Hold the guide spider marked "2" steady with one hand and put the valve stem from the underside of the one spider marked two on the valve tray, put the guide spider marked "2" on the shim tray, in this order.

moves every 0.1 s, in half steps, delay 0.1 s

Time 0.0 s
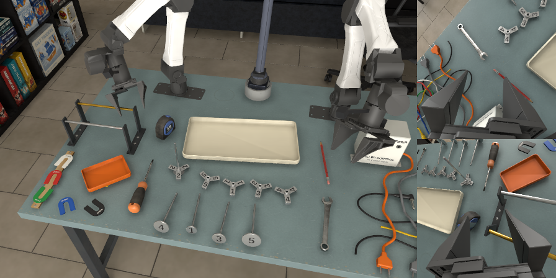C546 R436693465526578443405509470075 L588686410472584453455531584075

hold
R504492499506492503500
R509480496513480506500
R514464492522464512500
R518450489529450517497
R531452487535440522500
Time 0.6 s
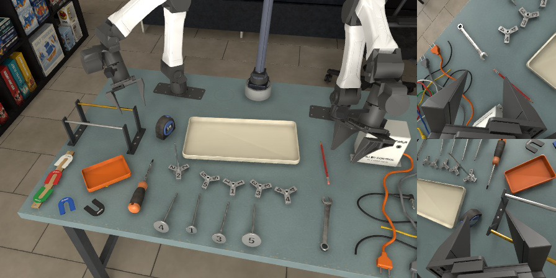C546 R438688464530585456411508456075 L588686410472584453455531584075

R544464483538436527493
R561490478537434531500
R576514473534436535494
R587532467529436540500
R593540458525434543495
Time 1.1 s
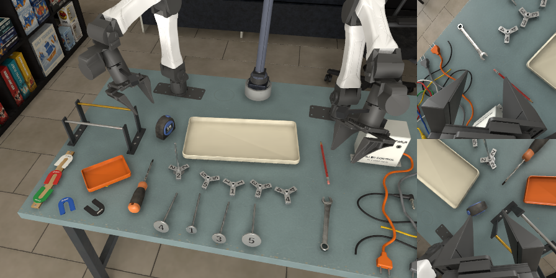C546 R452687459521597491438506422062 L588686410472584453455531584075

R596542454518434546500
R598544451514434547495
R603544449512434549500
R603542449508436548495
R601540449503434549500
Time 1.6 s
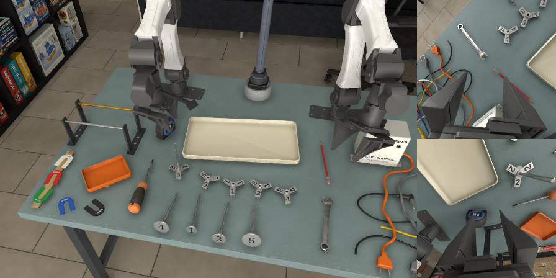C546 R472696449487599506480503402047 L588686410472584453455531584075

R600540451499434549496
R588540449495434548500
R573540446491432547500
R534540445488436547500
R489538447484440544500
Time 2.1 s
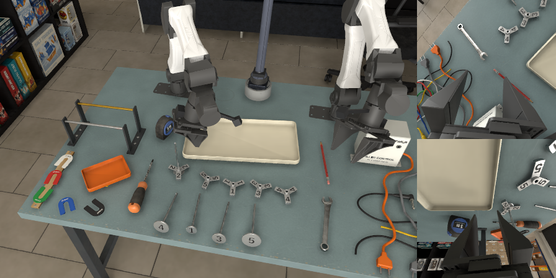C546 R488704439454588488527501404043 L588686410472584453455531584075

R458532454483450538500
R447528466486458530500
R458512476490472521500
R472498485
hold
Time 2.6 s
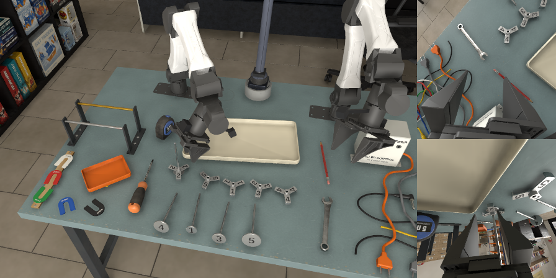C546 R480710431444575466553501415043 L588686410472584453455531584075

hold
R490496498498498502494
R483510491498496502500
R479526484499494504497
R477532480500494502500
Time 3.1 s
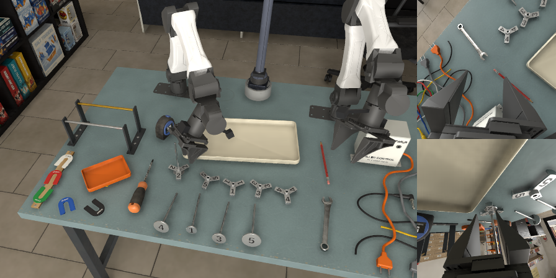C546 R479712430444575465554501416034 L589686410472584453455531584075

R481538482
R483540491
R486538499
R491532504
R492532513510500500497
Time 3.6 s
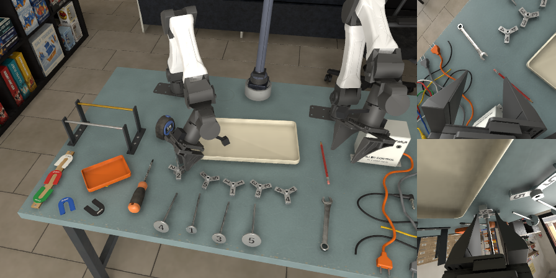C546 R477714425445573460556497417034 L588686410472584453455531584075

hold
R493530517512498500493
hold
hold
R495530517
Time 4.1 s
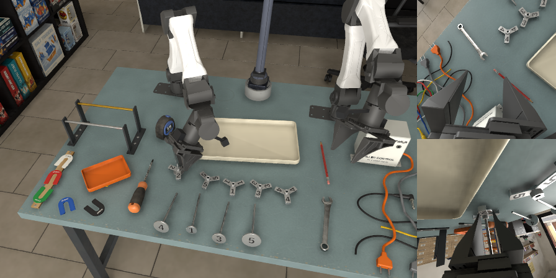C546 R476714425445573460556497417026 L588686410472584453455531584075

R495530517512500500474
hold
hold
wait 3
R499486508504500499500 L481502505505516495500
R502448500499500496500 L459504511508532487496
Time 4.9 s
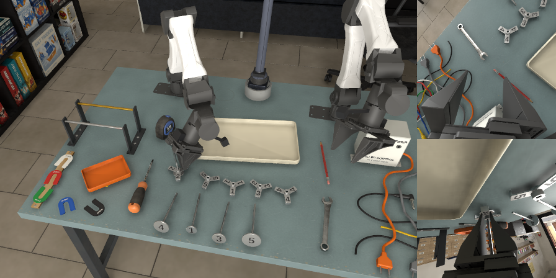C546 R476714426444573461556499417014 L587687411471585456459531586075

R503420496 L434506519512552480500
R504396489493500495500 L418504524513566474497
R502384486 L405508530512574470500
R500384488 L403508533510578467497
R497392493 L398510536506582465500
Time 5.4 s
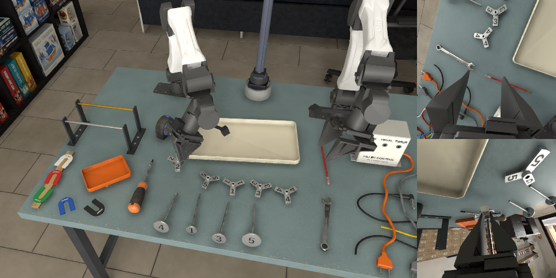C546 R477700426446575461556498417014 L571688415471592475503528596065

R496400497 L400510535504582464497
R496410497498500500500 L401510533499582463500
R494416499 L405510532494582464500
R481410507 L405512530490582466500
R460412517496500499500 L406514528486582467495
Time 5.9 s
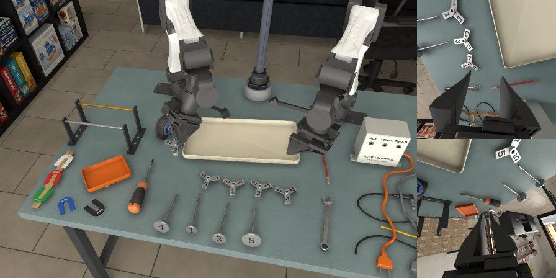C546 R475682427446575461557499418014 L548690422485598486567521571057

R427436536496498499500 L406514528483582471500
R398462549496496499500 L402514527479582472497
R379482562 L398514526474582477500
R378494566500496500500 L396514526471582481497
R382494566500496500500 L396512526468582484500
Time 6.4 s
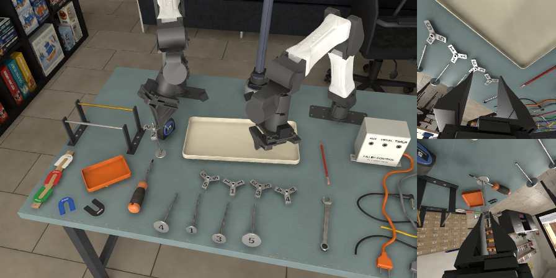C546 R453676438446575460558499419014 L526692428490596474597514518051

R389494563500494500500 L396512522468580488500
R405494554 L396512522467580494500
R425494541 L396514522466582496495
R455494524 L400522525468584498500
L406530524471582501500
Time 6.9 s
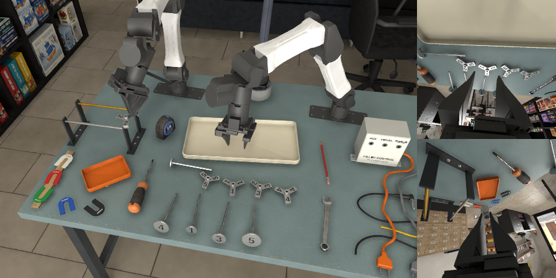C546 R437676447447575460560499420014 L506695433475589462590508458046

L406532516470582507500
L409534506472582511500
L414536493475580514500
L422538480477574514500
L434536480483562513500
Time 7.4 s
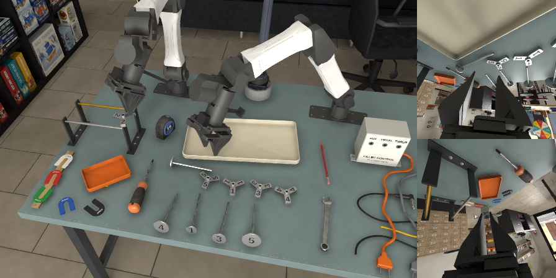C546 R436676447447575460560499420014 L489698432448578466557503418046

L452532483488548510500
L472524487493530505500
hold
hold
hold
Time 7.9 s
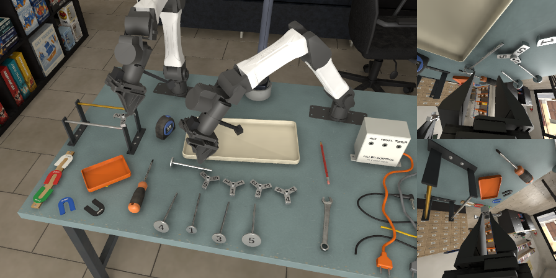C546 R436676447447575460560499420014 L483701430438574474538500407046

L491510496500512502497
L482510497499524504495
L478514500500540502500
L475514502502552502500
L475516504502556502500
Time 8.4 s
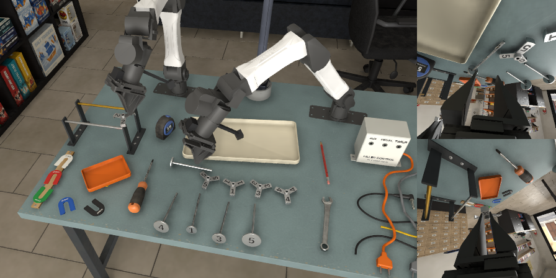C546 R436676447447575460560499420014 L480703430433573487519500402041

L477516504502556502497
L481514503502548500500
L486514501502538498500
L492512501502524498500
hold
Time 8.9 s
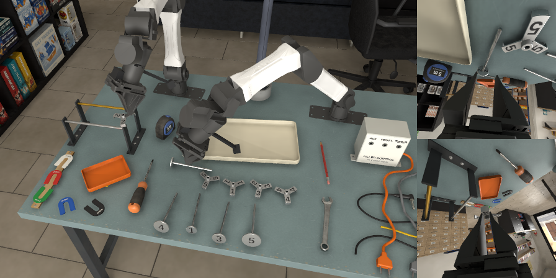C546 R436676447447575460560499420014 L476704431431571509487500401038

hold
hold
L490528508502502498496
L479544516504502501492
L474552511
L474550511502502500496
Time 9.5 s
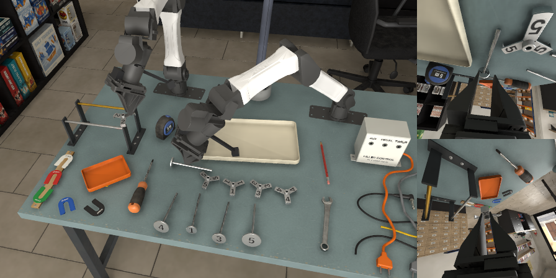C546 R436676447447575460560499420014 L474707432430571511486501401030

L477546512
L478540510502502500500
L482526507500500500490
L486512501500500502500
hold
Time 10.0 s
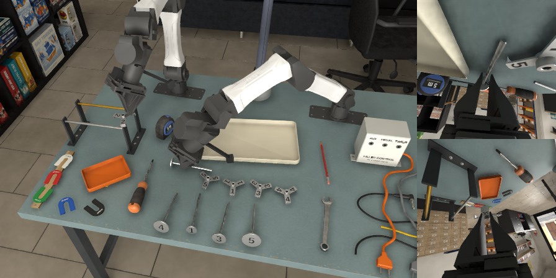C546 R436676447447575460560499420014 L471714434431571512485501401016

hold
L492504501500500502484
hold
hold
hold
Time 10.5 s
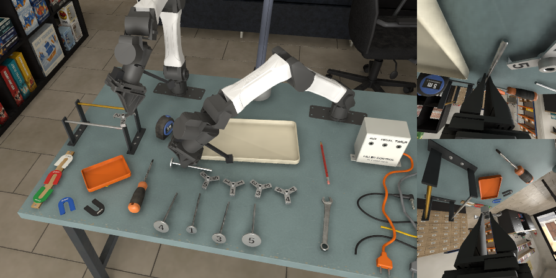C546 R436676447447575460560499420014 L471714434431571512485501401005

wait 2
L494468501
L497432506
L506404513500498502500
L519396528500496502500
L548412549499490504500
L575432568499484508500
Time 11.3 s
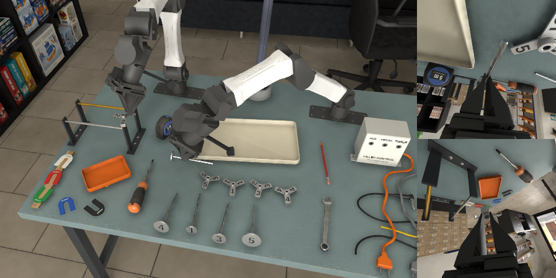C546 R436676447447575460560499420014 L473704436432573512486503401005

L599458583501482508500
L606478586501480508500
R496494499 L606500586501480506500
L602524579501482504500
L580556561502486500500
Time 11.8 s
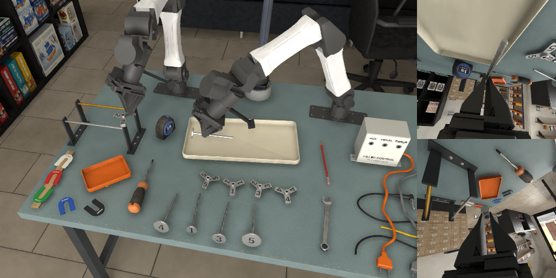C546 R436676447448575460560499420014 L496700455429571503500504400005

L554576538502490498500
L529578521
L516562513
L499540506
L495532503
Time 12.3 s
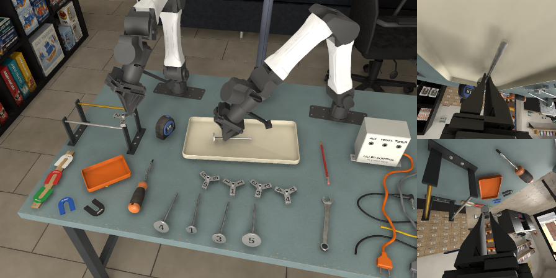C546 R436676447448575460560499420014 L503713460430571500504504400005

L499530504
hold
L507530505
hold
L507530505503500494521
L507524507
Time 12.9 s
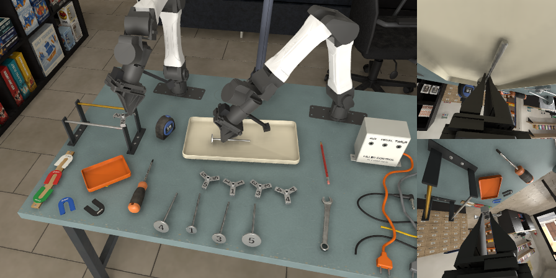C546 R436676447448575460560499420014 L502713461428569500504505400024

L507510505501500494518
L507478497500500498500
L508440491498500502507
L515410495497500504500
L521388496497500508507
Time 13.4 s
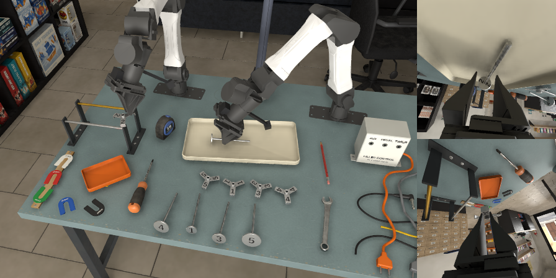C546 R436676447448575460560499420014 L504708460430571501504505400038

L536382494
L550388495499500506507
L562400497
L561410501
L555424502
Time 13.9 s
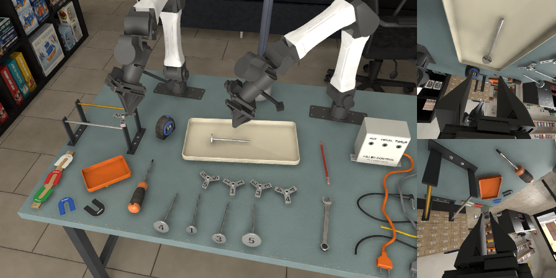C546 R436676447448575460560499420014 L516687460428570500505504400052

L542434502497502504500
L526454501
L514470501497502504503
hold
hold
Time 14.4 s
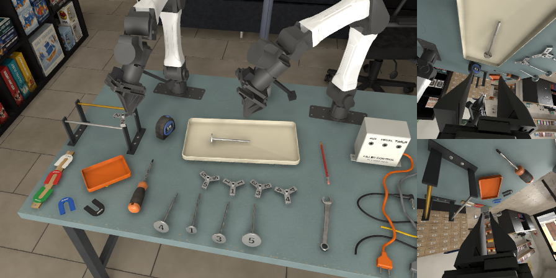C546 R436676447448575460560499420014 L520682460428570500504504400055

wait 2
R484518485500500500500
R467542470504500501500
R447556446504500503500
R434562429501502504500
R425566419
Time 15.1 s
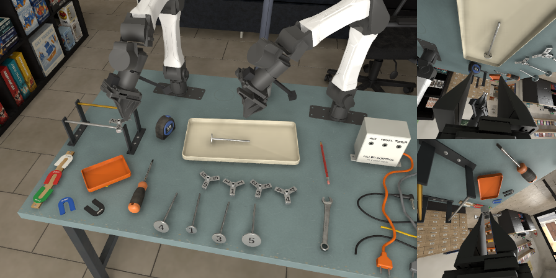C546 R431682442447575461560501420014 L520682460428570500504504400055

R420568414499502504500
R421570419499502504500
R429572430499502504500
R447574456504504503500
R467572482506504503500
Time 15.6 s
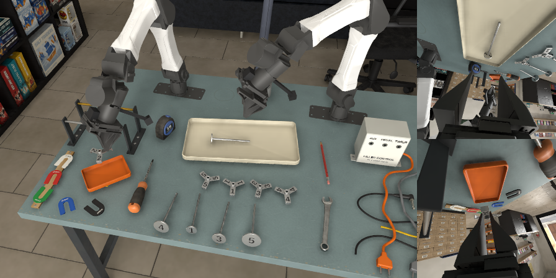C546 R416698427445575464558504419014 L520682460428570500504504400055

R483550495
R488528498
hold
hold
R497530504
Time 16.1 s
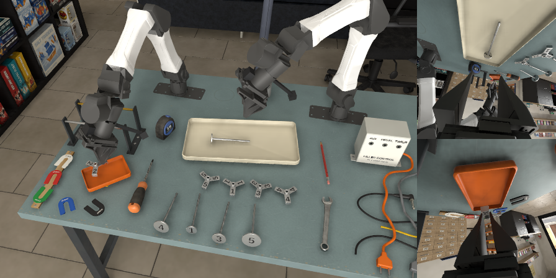C546 R414704425444575465557505418014 L520682460428570500504504400055

R500544500502502500500
R500552500
R498548500500504500500
R498540500
R498534500
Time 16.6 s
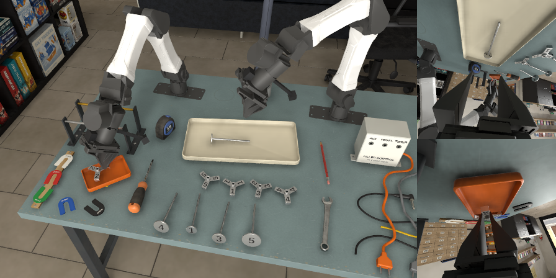C546 R414713425444575466557505418014 L520682460428570500504504400055

R498526502
hold
hold
hold
R503514507504502499510
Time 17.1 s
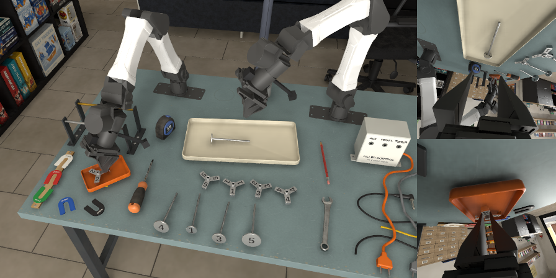C546 R414714424443574465557504418014 L520681460428570499504504400055

R503506507504502501512
R508474503500502500500
R512440500496500501508
R520406504
R523380506491500503511
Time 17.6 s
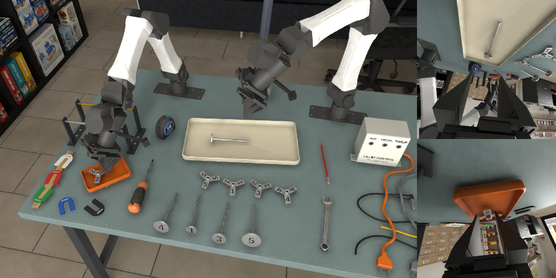C546 R415711426444575466557505418034 L520681460428570499504504400055

R526366511
R530364516491502503505
R527384517
R523412516
R514444511498500502500
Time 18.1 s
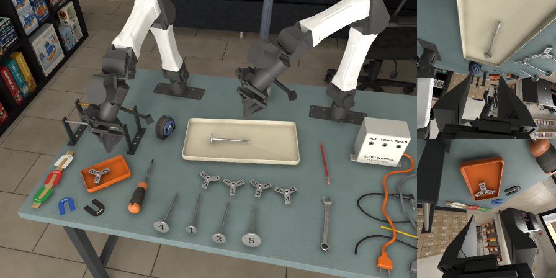C546 R421687429443574464556503417050 L520681460428570499504504400055

hold
hold
hold
R502480498
hold
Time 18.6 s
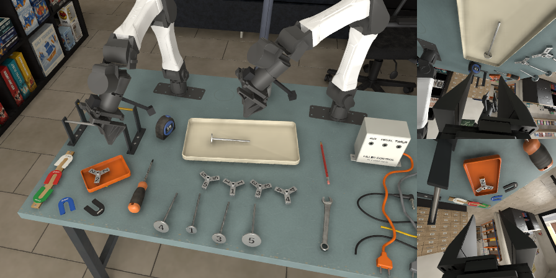C546 R422684430443574464557503418050 L520681460428570499504504400055

hold
hold
hold
hold
hold
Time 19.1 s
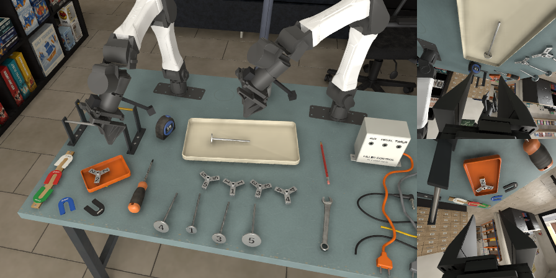C546 R422684430443574464557503418050 L520681460428570499504504400055

done
